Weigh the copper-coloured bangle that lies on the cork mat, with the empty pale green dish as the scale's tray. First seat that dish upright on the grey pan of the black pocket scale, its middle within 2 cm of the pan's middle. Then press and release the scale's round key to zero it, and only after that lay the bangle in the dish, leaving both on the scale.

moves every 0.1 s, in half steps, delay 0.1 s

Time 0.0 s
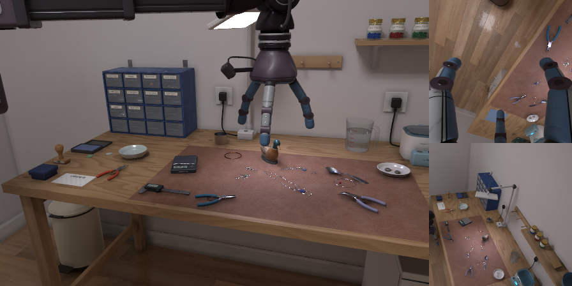C519 R530548413500600500530500596142t500418647i571541647m429541647e507486406

hold
R494500517501502497500t500506500i495497500m505497500
R488500544503508492500t500512500i490494500m510494500
R477498576506514487500i490494500m510494500
R466498598508518484500t500509499i491495499m509495499
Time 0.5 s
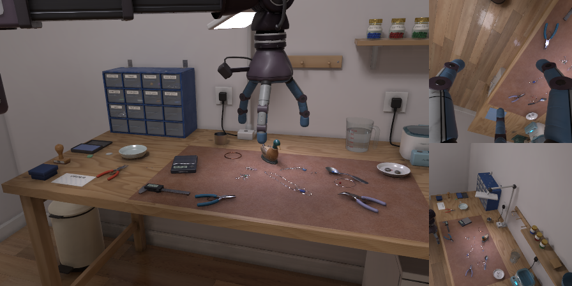C519 R529548418503600501532498595131t500427647i563537647m437537647e505486408

R459496612510518483500t500506500i491495500m509495500
R455494613513518484500t500505500i490495500m510495500
R452494612515520483500t500506500i490494500m510494500
R449492609517520484500t500507500i490494500m510494500
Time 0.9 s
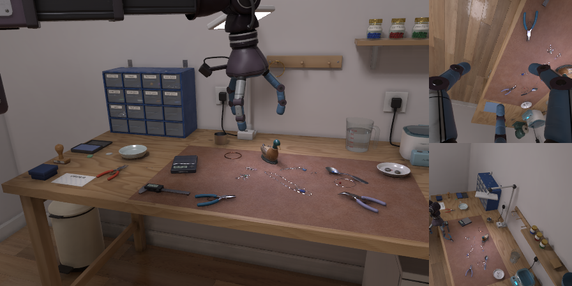C519 R522547439514599506543488590109t500435647i553531647m447531647e492486422

R444490607518518486500t500508500i490494500m510494500
R441488604521518487500t500508500i490494500m510494500
R438488603522518489500t500508500i490494500m510494500
R435486602524518490500t500508500i490494500m510494500
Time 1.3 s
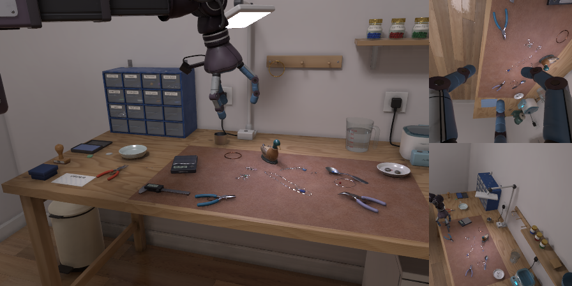C519 R511545459524596515552474581084t500444647i541524647m459524647e478486434

R432484599525516492500t500509500i489494500m511494500
R429484596526516494500t500509500i489494500m511494500
R425482593526516494500t500512500i489494500m511494500
R423480592526514496500t500512500i495497500m505497500
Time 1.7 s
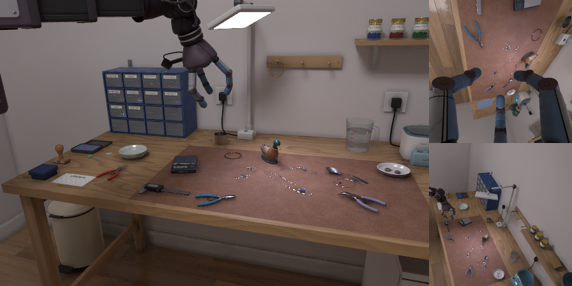C519 R499543478531591527559459570059t500455647i529517647m471517647e462486444

R419480589529514497500t500512500i495497500m505497500
R418478585530514501500t500512500
R414478582531512502500t500502500i495497499m505497499
R414476580529512503500t500505498i490494496m510494496
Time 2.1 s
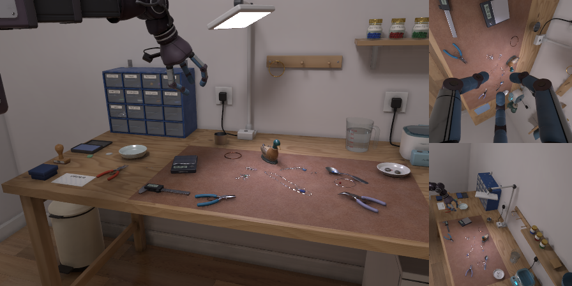C519 R483539495536585539564447555040t500470647i523513647m477513647e447486451

R410476577530510505500t500504500i500500499m500500499
R409474573531510507500t500506499i497498499m503498499
R406472571532510509500t500500501i505503502m495503502
R404472567532508511500t500500501
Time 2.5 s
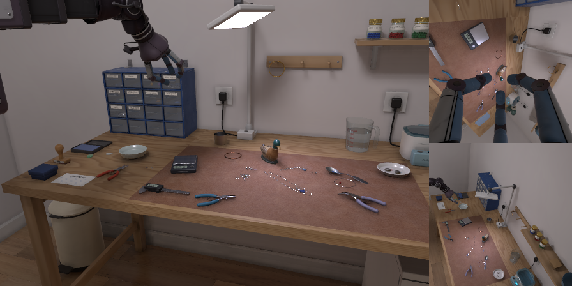C519 R466534510537577552570440539030t500474646i519511645m481511645e432486456

R403472563530508511500
R402470561531506513500t500501500
R398470558532506515500
R397468555531504518500
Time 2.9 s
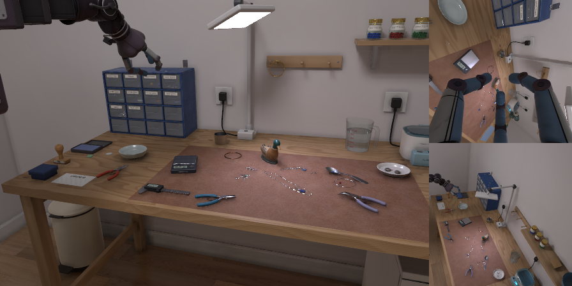C519 R445528523534567566577440521036t500474647i522513647m478513647e414486460

R397468550531504518500
R398468548529504518500
R402470542527502519500
R411472536525500518500
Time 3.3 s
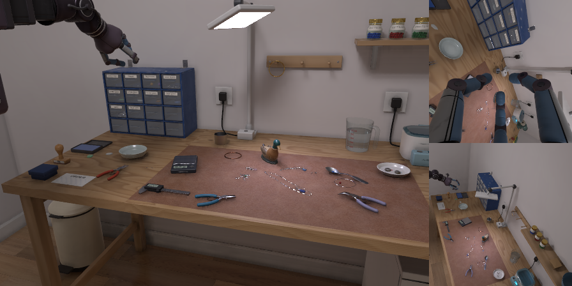C519 R428522532529558576584446509036t500474647i522513647m478513647e403486462

R421474530522500517500
R428476525519500516500
R447482517514500514500
R473490509
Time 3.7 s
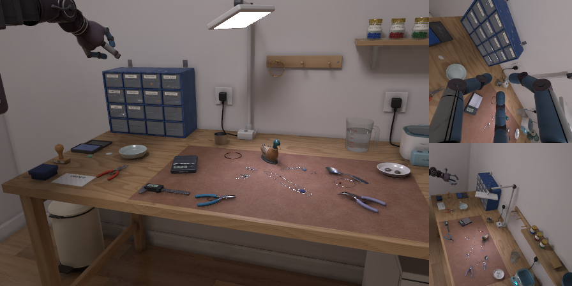C519 R413518538524551583589455502036t500474647i522513647m478513647e393486462

hold
hold
R500500500
R500504500
R500510500e500510500
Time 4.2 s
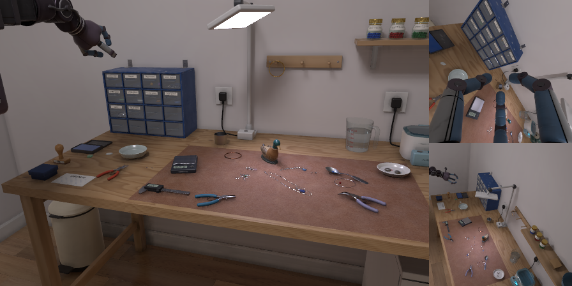C519 R411517538522549584590457501036t500474647i522513647m478513647e391486462

R500518500e500520500
R500528500e500528500
R500536500e500538500
R500544500e500544500
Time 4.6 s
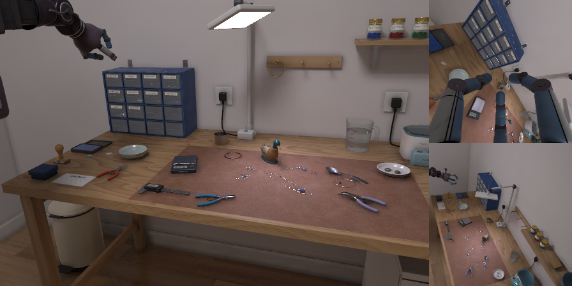C519 R411521538522550584590457502036t500474647i522513647m478513647e391491463

R500550500e500548500
R500558500e501550502
R500564500e501552504
R500562500e501552502
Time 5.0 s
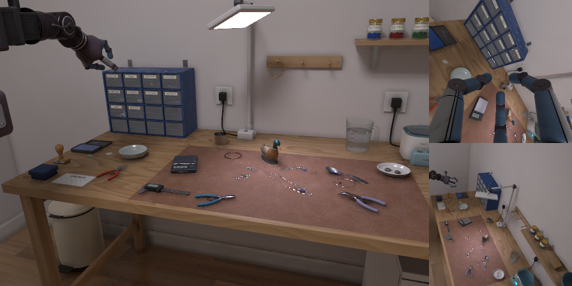C519 R411530538522550584590457502036t500474647i522513647m478513647e391501463

R499558498e500552500
R499558498e500552500
R500556500e500552500
R500556500e500552500
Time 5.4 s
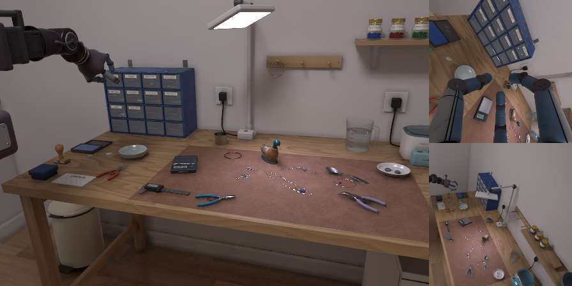C519 R411541538522551583590457502036t500474647i522513647m478513647e391511463

R502558499e501552502
R502558499e500552500
R500558500e501552502
R500558500e500552500
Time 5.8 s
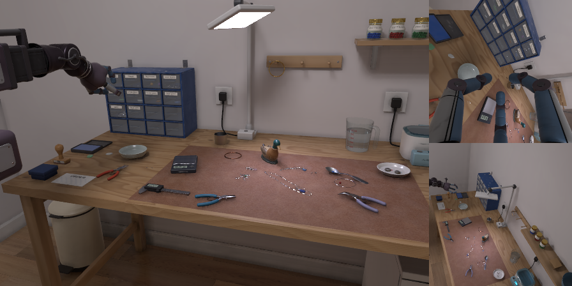C519 R411550538522551583590457502036t500474647i522513647m478513647e391518463

R500554500e500552500
R500556500e500552500
R500556500e500552500
R499558498e500552500
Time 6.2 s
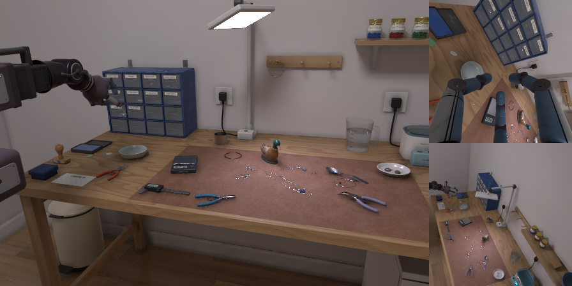C519 R411560538522551583590457502036t500474647i522513647m478513647e391528463

R499558498e500552500
R500558500e500552500
R500558500e501552502
R500558500e501552502
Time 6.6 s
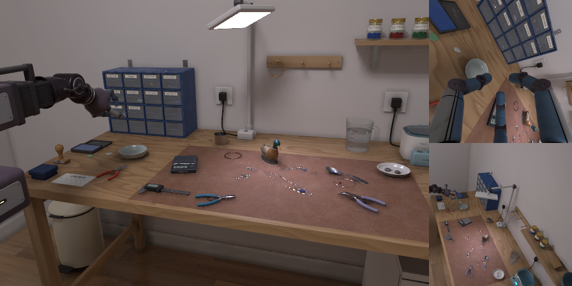C519 R411570538522551583590457502036t500474647i522513647m478513647e391538463

R500556500e500552500
R500554500e500552500
R500556500e500552500
R500558500e500552500
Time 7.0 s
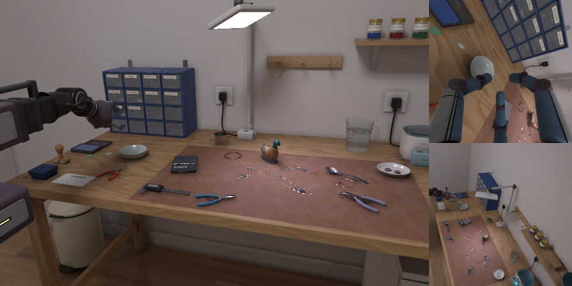C519 R411581538522551583590457502036t500474647i522513647m478513647e391551463

R500558500e501552502
R500556500e500552500
R500556500e500552500
R500556500e500552500
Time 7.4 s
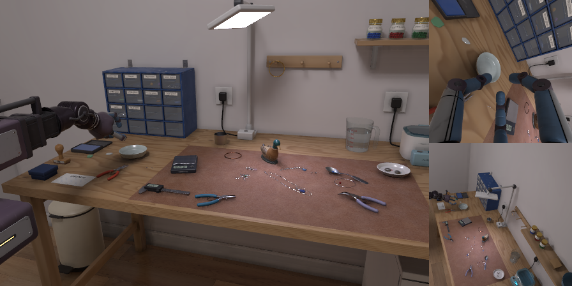C519 R411590538522551583590457502036t500474647i522513647m478513647e391558463

R500558500e500552500
R499556498e500552500
R499552498e501552497
R500544500e500552496
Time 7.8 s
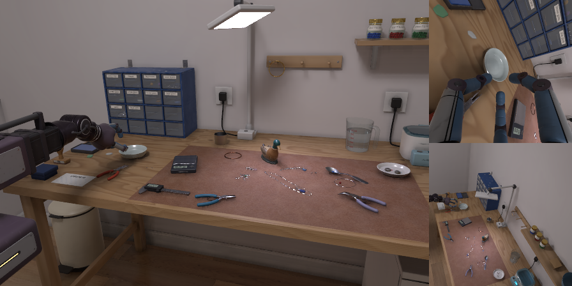C519 R411601538522551583590457502036t500474647i522513647m478513647e391571463

R502536499e501542497
R502526499e501530497
R500516500e500516500
hold
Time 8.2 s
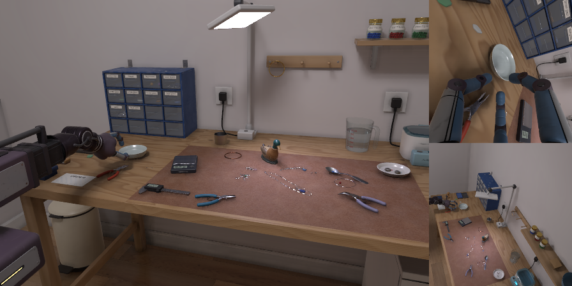C519 R411607538522550584590457502036t500474647i522513647m478513647e391576462

hold
hold
R503506512496500501500
R506514526492500501500
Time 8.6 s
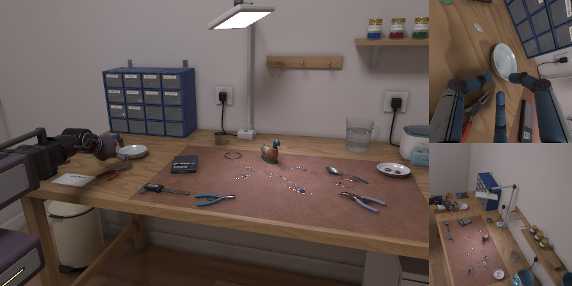C519 R411608538522550584590457502036t500474647i522513647m478513647e391577463

R508522536488500503500
R507522534488498503500
R507522527488498503500
R506520521488500503500
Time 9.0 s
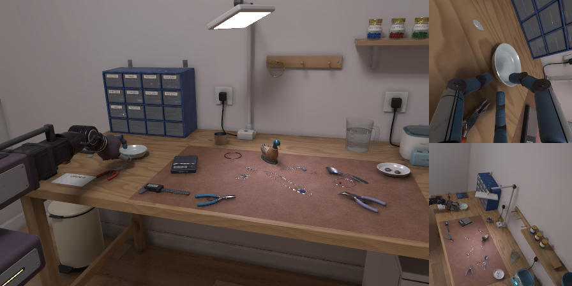C519 R413612545521557580591459506036t500474647i522513647m478513647e393577472

R504518516490500502500
R503514512493500503500
hold
R501504502498500501500
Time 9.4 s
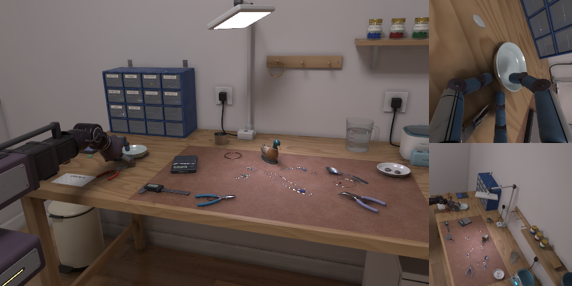C519 R413615547520561577591460508036t500474647i522513647m478513647e394577475

hold
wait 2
Rt500505500i496498500m504498500
hold
Rt500505500i496497500m504497500
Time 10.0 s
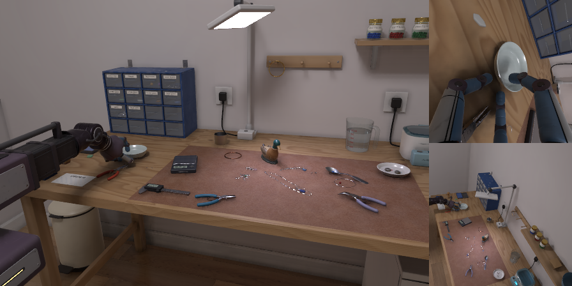C519 R413615547520561576591460508030t500477647i520512647m480512647e395577476

Rt500505500i496497500m504497500
Rt500505500i496497500m504497500
Rt500505500i495498500m504498500
Rt500505500i495498500m505498500
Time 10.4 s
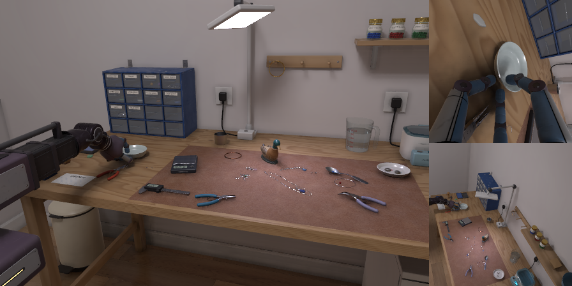C519 R413615547520561576591460508020t500483647i516509647m484509647e395577476

Rt500505500i495498500m505498500
Rt500505500i495497500m505497500
Rt500505500i500499500m505497500
Rt500505500m505497500
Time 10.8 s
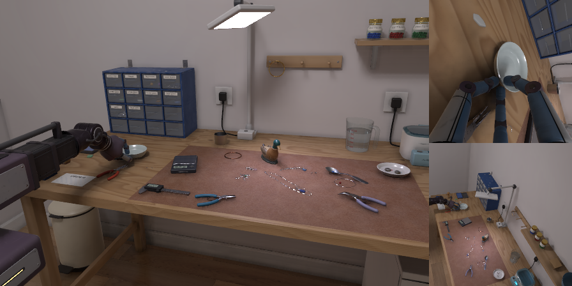C519 R413615547520561576591460508009t500489647i512507647m490506647e395577476

Rt500505500i501500499m505497500
Rt500505500m505497500
Rt500502499i495497498m504498498
Rt500505497i490495496m507496495
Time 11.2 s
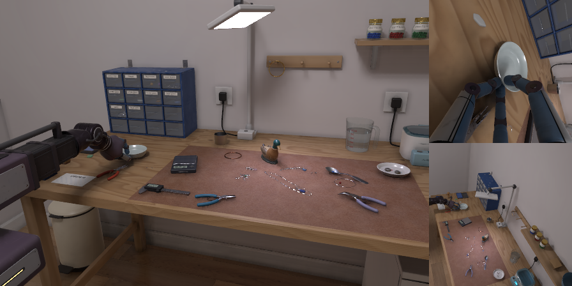C519 R413615547520561576591460508005t500493647i514508647m493504648e395577476

Rt500505496m508495494
Ri490495495
Rt500506496i489494494m510495494
Rt500508496i488493493m511494493
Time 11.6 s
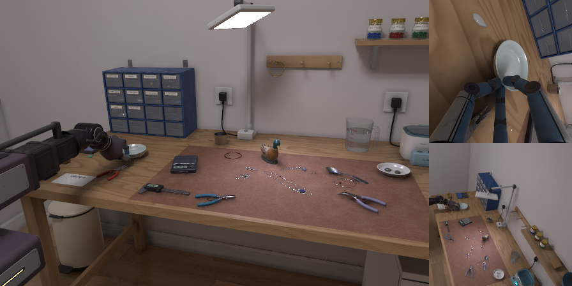C519 R413615547520562576591460508003t500493646i512506647m493504647e395577476

hold
hold
R500494500t500507496
R500482500e500484500
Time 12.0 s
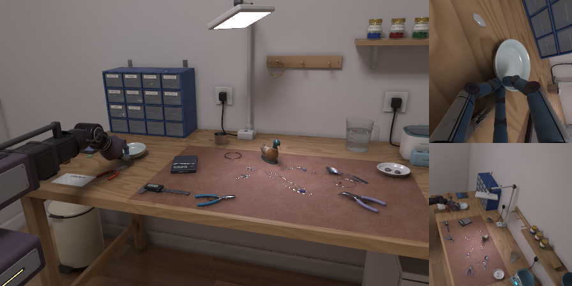C519 R413615547520562576591460508002t500494646i511506646m493504646e395577476

R500466500e500468500
R500458500e500458500
R500462500e500462500
R500478500t500509495i487493492m512493492e500478500
